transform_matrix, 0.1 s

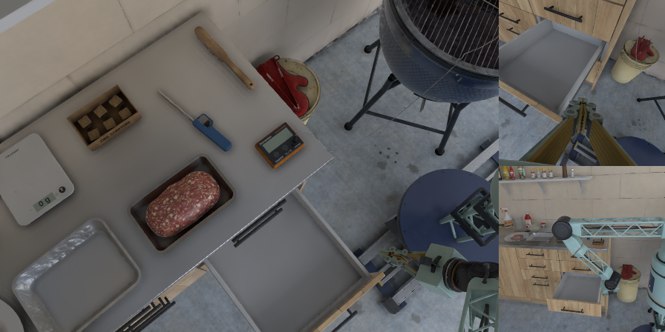R 443 -148 654, 20 -50 -84, -93 -36 0, 0. Camera 851 -339 2019, -17 -22 -96, -79 62 0
matrix: 0.297 -0.935 0.195 0.443 -0.788 -0.355 -0.502 -0.148 0.539 -0.004 -0.842 0.654; gripper: 0.000

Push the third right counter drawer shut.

matrix: 0.329 -0.918 0.220 0.466 -0.769 -0.396 -0.502 -0.101 0.548 -0.004 -0.836 0.651
